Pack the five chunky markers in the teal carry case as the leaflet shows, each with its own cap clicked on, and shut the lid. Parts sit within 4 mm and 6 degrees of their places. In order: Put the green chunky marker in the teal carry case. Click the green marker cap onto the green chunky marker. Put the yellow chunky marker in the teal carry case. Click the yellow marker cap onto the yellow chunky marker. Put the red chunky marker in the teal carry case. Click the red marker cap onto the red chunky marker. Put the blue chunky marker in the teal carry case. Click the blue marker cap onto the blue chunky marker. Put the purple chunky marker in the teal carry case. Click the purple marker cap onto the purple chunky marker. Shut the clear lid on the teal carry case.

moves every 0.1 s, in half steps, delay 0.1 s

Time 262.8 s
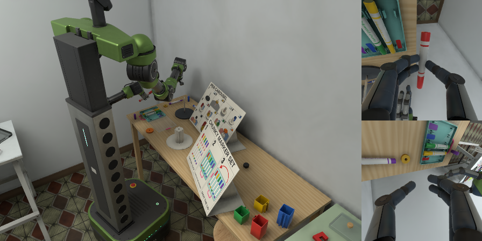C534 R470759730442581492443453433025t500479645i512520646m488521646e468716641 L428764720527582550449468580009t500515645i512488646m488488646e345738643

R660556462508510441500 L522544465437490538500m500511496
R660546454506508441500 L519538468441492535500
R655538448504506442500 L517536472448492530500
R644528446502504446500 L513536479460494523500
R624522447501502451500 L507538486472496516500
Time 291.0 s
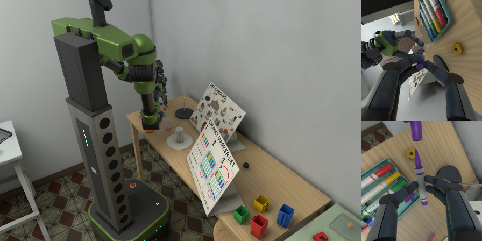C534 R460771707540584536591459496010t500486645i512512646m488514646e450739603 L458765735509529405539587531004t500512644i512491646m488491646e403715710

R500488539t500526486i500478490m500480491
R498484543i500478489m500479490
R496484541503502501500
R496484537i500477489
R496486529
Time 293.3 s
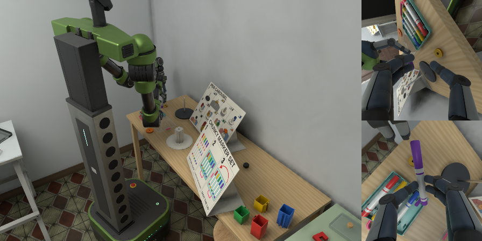C534 R458770711535589530593472474010t500486645i512512646m488513646e450737607 L456770739503561421537573558034t500526645i512476646m488473646e401721703

R479516444497568548500 L489544469579508502500
R478516442497568548500m500490496 L490540471569508502500
R478516442497568548500 L490532475558506500500
R479516444495568547500 L494524480546506500500
R481514447498562543500 L495514486529504500500
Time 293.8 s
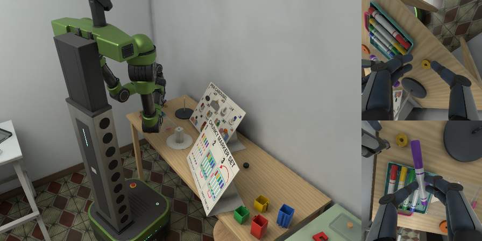C534 R453774700515597516576499435010t500486645i512512646m488513646e451740597 L454779734499591459539538584035t500527645i512474646m488473646e392735680

R482514452497556538500
R480520460499542530500
R481524469499530520500
R484520480
R491512487499508506500
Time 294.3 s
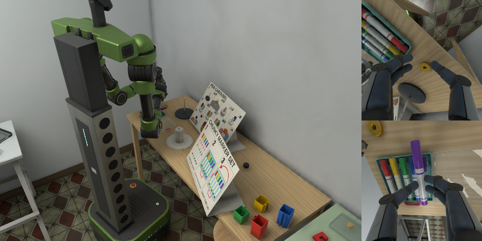C534 R449777692498599512550512414010t500486645i512512646m488513646e450741587 L454780733498595468540530586035t500527645i512474646m488473646e389737675

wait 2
R499500498
hold
R499500498
R493502493
R488508489498498504500
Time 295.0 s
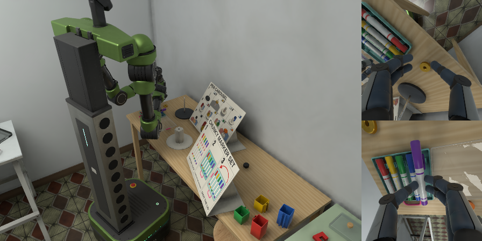C534 R448779691497599512548512413010t500486645i512512646m488513646e450742585 L454780733498595468540530586035t500527645i512474646m488473646e389737675

R483514485
R484520487496496505500
R488524489
R494526495
R498522497
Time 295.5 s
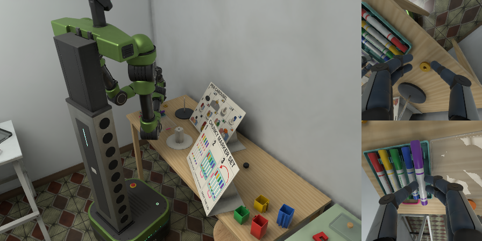C534 R446782689494599510549512414010t500486645i512512646m488513646e450742583 L454780733498595468540530586035t500527645i512474646m488473646e389737675

R499518498
hold
hold
hold
hold
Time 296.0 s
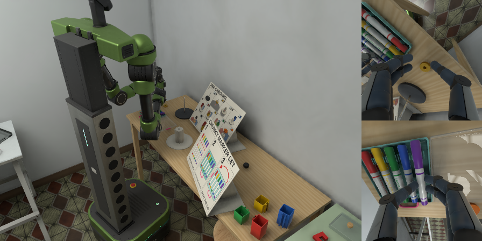C534 R446785689494599510549512414010t500486645i512512646m488513646e450742583 L454780733498595468540530586035t500527645i512474646m488473646e389737675

R499496498t500506498i500494498m500495498
Rt500501500i500500501m500499500
Rt500499500i500502500m500502500
R499496498t500498500i500503500m500503500
R499496498t500497499i500503499
R501490497m500502500
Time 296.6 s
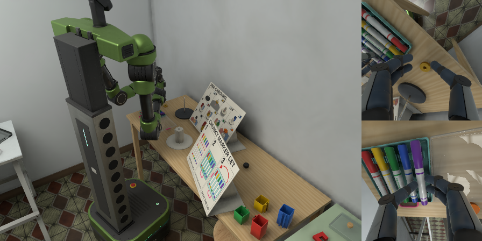C534 R445785689494599510549512414014t500483645i512514647m488515646e450742583 L454780733498595468540530586035t500527645i512474646m488473646e389737675

R501470497i500503500
R507452493t500499500
R541452472499502498500m500501500
R581464445496504498500
R614484423493504497500i500501500
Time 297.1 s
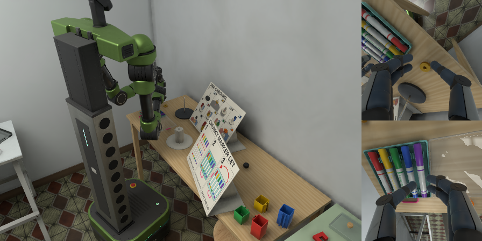C534 R447779688494599510549512414019t500481645i512518646m488517646e450742583 L454780733498595468540530586035t500527645i512474646m488473646e389737675

R632496410493502497500t500499501
R637502407495500496500
R635506406
R623506414
R610506423
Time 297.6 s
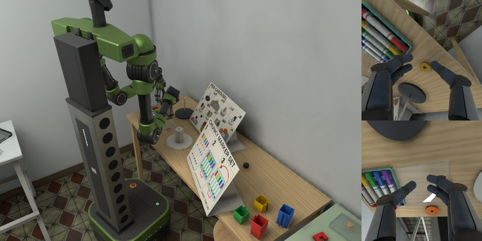C534 R471777672496600507548508413021t500480646i512518646m488518646e448742576 L454780733498595468540530586035t500527645i512474646m488473646e389737675

R590504437
R573504451
R545502467499498498500
hold
R509500492
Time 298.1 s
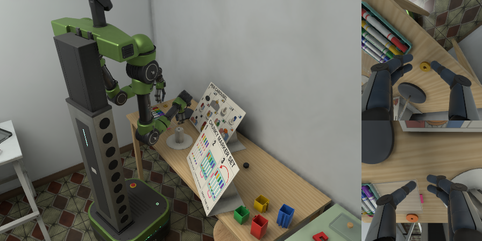C534 R489778660496600507548508413021t500480646i512518646m488518646e447742575 L454780733498595468540530586035t500527645i512474646m488473646e389737675

L497500499502500499500
hold
hold
L500498500
B499500500
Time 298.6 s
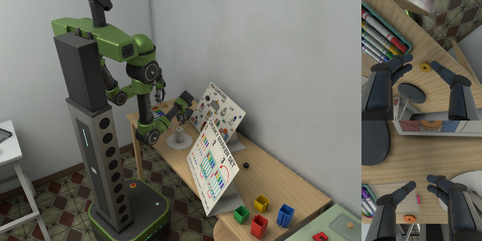C534 R490779659496600507549508413021t500480646i512518646m488518646e447742575 L454780733499595468540530587035t500527645i512474646m488473646e388737674

B491504504
B477510509
B465515514
B460516516
B465514514
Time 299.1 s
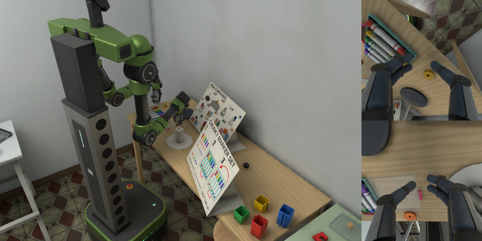C534 R482779658496600506551508414021t500480646i512518646m488518646e439742572 L444781731499595468538530587035t500527645i512474646m488474646e379737670

B479509508
hold
hold
L509506504499500503500
hold
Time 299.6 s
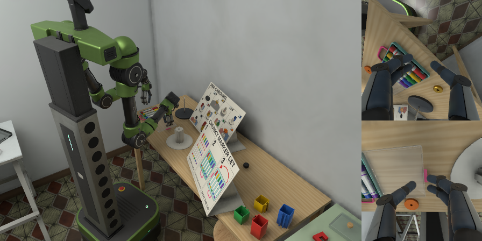C534 R469779656496600506553507416021t500480646i512518646m488518646e431742570 L430780728501595468536529588035t500527645i512474646m488474646e368737666

L491494494
hold
R497498499
hold
hold
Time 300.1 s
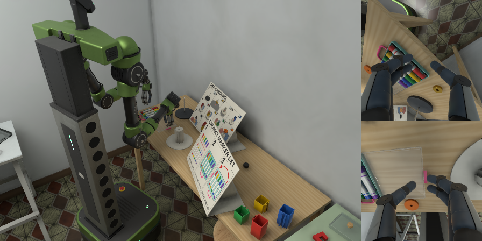C534 R469778656496600507553508416021t500480646i512518646m488518646e431742569 L430780728500595468536530589035t500527645i512474646m488473646e368737666

hold
hold
L498496497502500499500t500499500
L498494492515506498500t500495500i500504500m500504500
L499490487529512498500
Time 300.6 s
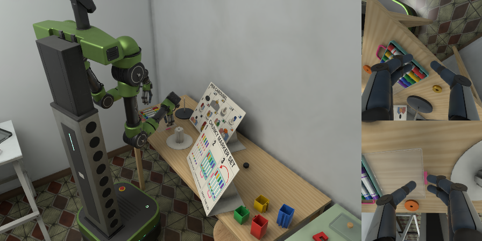C534 R470779656496600506553508416021t500480646i512518646m488518646e431742570 L430780728500595468536530589035t500526645i512474646m488474646e368737666

L497482480543516497500t500495500m500504500
L495476477547518497500t500497500i500504500m500504500
L495484480540516497500t500498500i500504500m500504500
L495498484528512497500t500497499i500501500m500501500
L497506490518508499500t500492498i500504499m500504499
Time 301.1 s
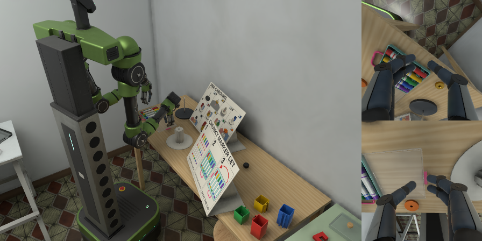C534 R470779656496600506553508416021t500480646i512518646m488518646e431742570 L430778726500599489544510589024t500520645i512479646m488479646e361740656

L498508497t500499500i500501500m500501500
Lt500496499i500504499m500504499
Lt500504501i500500501m500500501
Li500499501
L499498498
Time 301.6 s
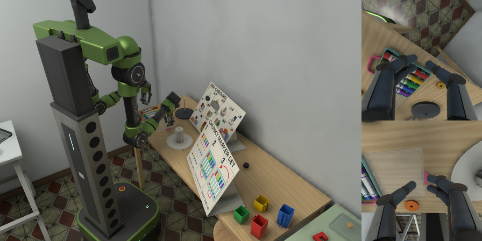C534 R470779656496600506553508416021t500480646i512518646m488518646e431742570 L430779725500600500548500588016t500516644i512483646m488482646e358741653

R499502498t500497500i500504500m500504501 L499500498
R496514498 L502514499500498500500
R494530494500502500500i500503500 L503528501
R494542494 L503540501
R495544496499502498500m500501500 L500542500
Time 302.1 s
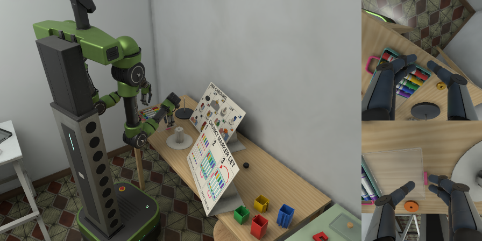C534 R469780656496600506553508416027t500477646i512522647m488521647e430742569 L430780725500600500547500588021t500519645i512482647m488481647e358741653

R496538498 L500536500
R497528499 L499526498
R499516498500500500500
L499506498
hold
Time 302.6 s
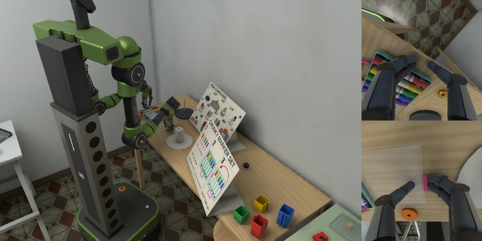C534 R469787656497600506552507415028t500477646i512522647m488522647e430742568 L430787725500600500547500588021t500519645i512482647m488481647e358741652

hold
hold
R494502506
R491500512
R488500514503500501500
R489496513504500502500m500499500
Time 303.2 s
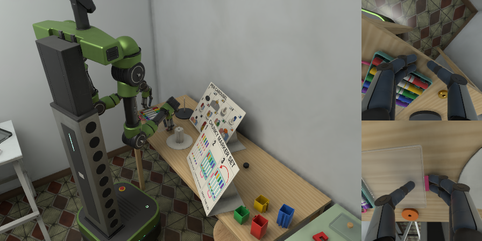C534 R468787657497600506552507415028t500477646i512523647m488523647e430742568 L430787725500600500547500588020t500519645i512482647m488482647e358741652

R492486510508500505500 Lm500499500
R494474506510500505500i500497500
R496458505511500507500i500495499m500495499
R494444506511500507500i500494499m500494498 Lm500496501
R492430510510500505500i500493499m500493498 Lm500495501
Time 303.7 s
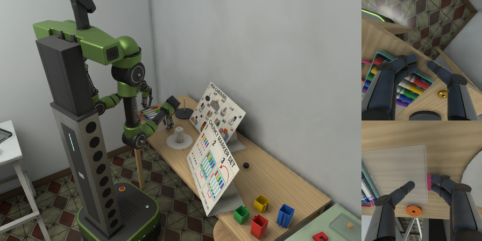C534 R467784658494599510552512415032t500477646i512526647m488526648e430742568 L430787725500600500547500588019t500519645i512482647m488485645e358741652

R489420516508500505500i500492498m500493498 Lm500493502
R482418525504500502500i500492498m500492498
R478420532500500500500i500491498m500492498 Lm500491503
R473424540491500494500i500491498m500491498
R467428546484500486500i500491498 Lm500490503
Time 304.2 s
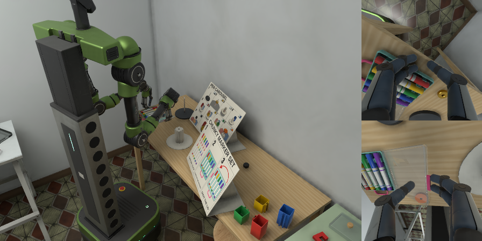C534 R465769661492599513552515416030t500477646i512525647m488525647e432742571 L430787726500600500547500588019t500519645i512482647m488485645e358741652

R462432553477500477500 Lm500490503
R458434558470500469500i500496499m500496499 L496498500m500491502
R453442569459498459500 L481474514498496497500
R448450576449498454500m500498500 L458448535496490493500m500491502
R442458582439498450500i500498500 L425428565494482487500
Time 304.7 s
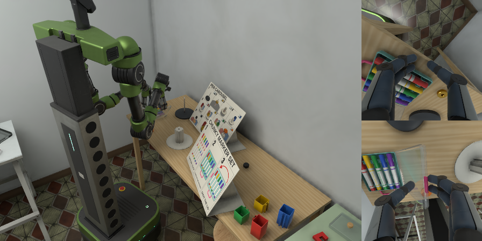C534 R459757672511599494553489416025t500477646i512519646m488519645e438741586 L429785726501600499546500589023t500519645i512482647m488477648e358741653

R440464586437498450500i500502501m500500501 L394424591491476482500m500503499
R436474588439498450500i500503501m500501501 L372426606489472478500m500506499
R436484588442496451500i500504501 L363426614488470477500m500506499
R438498587449494454500i500502500m500501500 L363426614488468477500m500504499
R441508583453490458500m500501500 L365428613488468477500
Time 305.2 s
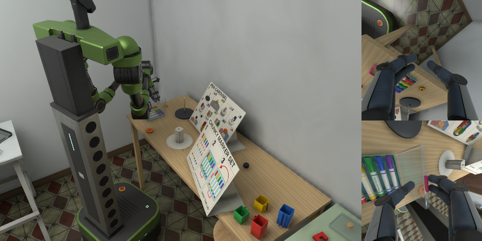C534 R448752688541580456542440432026t500477646i512521647m488520647e434730618 L409771745515599494531501595021t500519645i512482647m488480647e356741657

R451514565462488465500 L374434605489470478500
R462518549471486468500m500501500 L386440593490474483500
R471528534488484477500m500501500 L406450576492480486500
R476536529501480483500m500501500 L428460558494484490500
R478544525512478488500 L454472535
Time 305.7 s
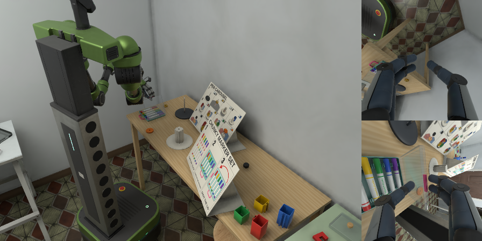C534 R441754699560557444531419450027t500477646i512522646m488521647e424717636 L388761763528595490515506599021t500519645i512482647m488481646e354738671

R476546526516478492500 L475484517498494497500
R477550528520480495500
R477552531522484498500
R478556530524488502500
R480558529525490506500
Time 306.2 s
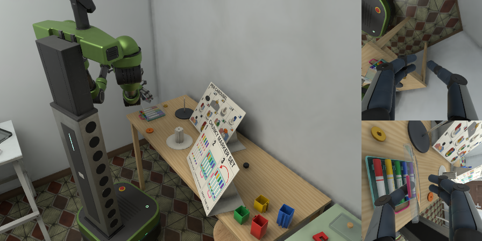C534 R436764707570559459533423446027t500477646i512522646m488522647e420718635 L382757768532594490510507599021t500519645i512482647m488481646e353736676

R481556526521494508500
R482552525517496508500
R484544524514498508500
R482540525512500509500
R484536524511500507500
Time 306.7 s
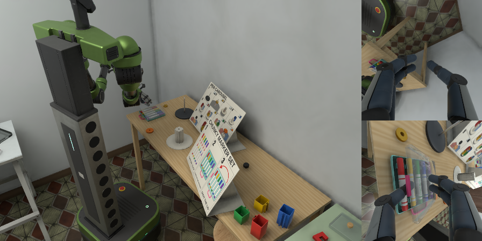C534 R433774712569565469538431438027t500477646i512522646m488522647e420718634 L382757768532594490510507599021t500519645i512482647m488481646e353736676

R484532524509500506500
R484524524510500505500
R485518521510500505500
R485512521511500507500
R486508520511498507500
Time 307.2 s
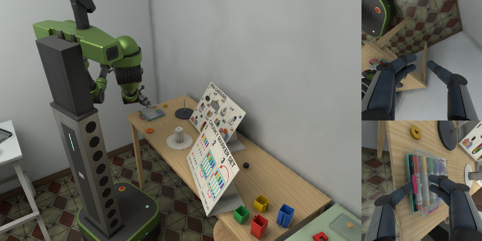C534 R429781717566570473540437434027t500477646i512522646m488522647e419715637 L382757768532594490510507599021t500519645i512482647m488481646e353736676

R486504520516498511500
R487502517519500512500
R491500512518500510500
hold
hold
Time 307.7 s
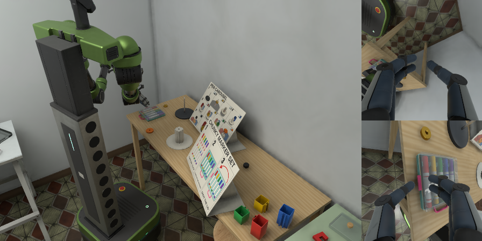C534 R427782722561577481545447428027t500477646i512522646m488522647e419716636 L382757768532594490510507599021t500519645i512482647m488481646e353736676

hold
R501498497
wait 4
L502496496
hold
hold
hold
R502466492502502503500t500496500i500504500m500504500
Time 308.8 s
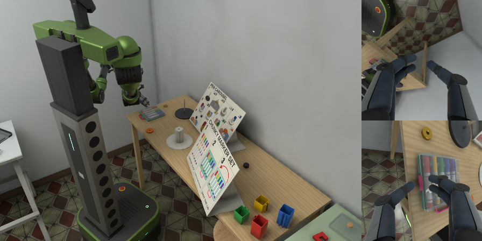C534 R427782722561577482545448427027t500477646i512522646m488522647e419717635 L382757768532594490510507599021t500519645i512482647m488481646e353736676

R506436480502504508500t500489500i500511500m500511500
R516418453506508517500
R527420418508512528500
R537422388511514538500
R545422370514512543500
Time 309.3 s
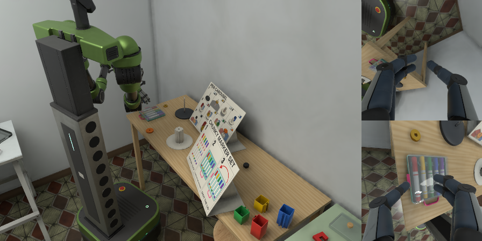C534 R429771715552584483547456424048t500466646i512532646m488532647e422723628 L382757768532594490510507599021t500519645i512482647m488481646e353736676

R544422365517508543500i500501500
R541428372518502538500 L499498498
R535438388516498530500
R528452411514496522500
R517468440508496514500
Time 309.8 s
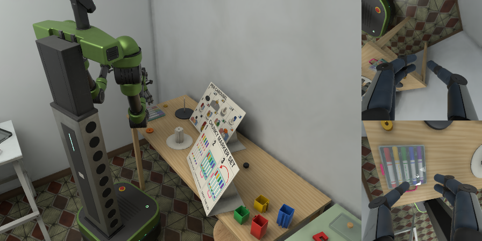C534 R436758692528596493553478418049t500466646i512533646m488533647e432736605 L382757767532594490510507599021t500519645i512482647m488481646e353736676

hold
hold
hold
hold
hold
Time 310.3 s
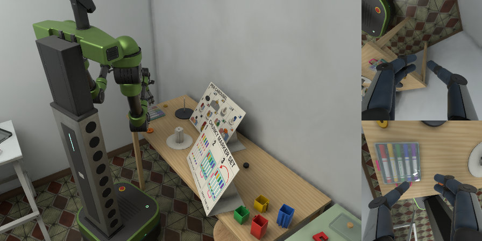C534 R438755686524597496555483418049t500466646i512533646m488533647e433738598 L382757768532594490510507599021t500519645i512482647m488481646e353736676

hold
hold
hold
hold
hold
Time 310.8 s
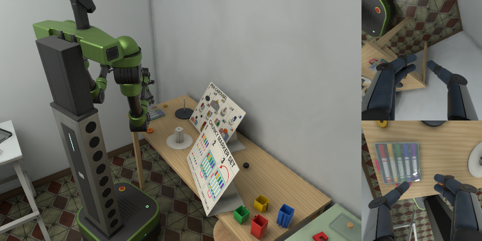C534 R438755686524597495555483418049t500466646i512533646m488533647e433738598 L382757768532594490510507599021t500519645i512482647m488481646e353736676

hold
hold
hold
hold
hold
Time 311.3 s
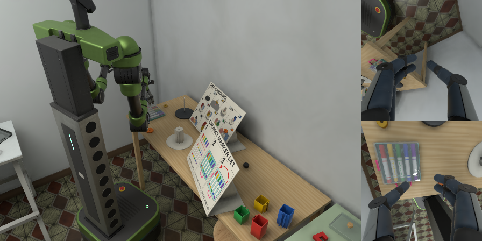C534 R438755686524597495555483418049t500466646i512533646m488533647e433738598 L382757768532594490510507599021t500519645i512482647m488481646e353736676

done
